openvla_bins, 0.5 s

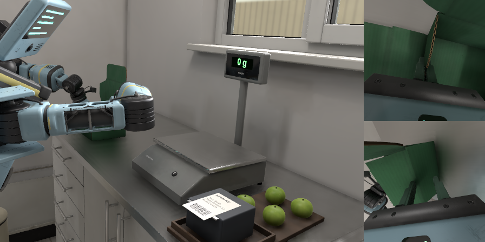R -299 5 1430, -46 49 74, 35 87 -35, 42. L -442 5 1647, 29 85 45, 58 22 -79, 3. Base. Camera 464, 5 -97 -25

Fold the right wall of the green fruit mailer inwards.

118 126 141 87 136 88 102 128 128 128 128 128 128 0 128 128 128
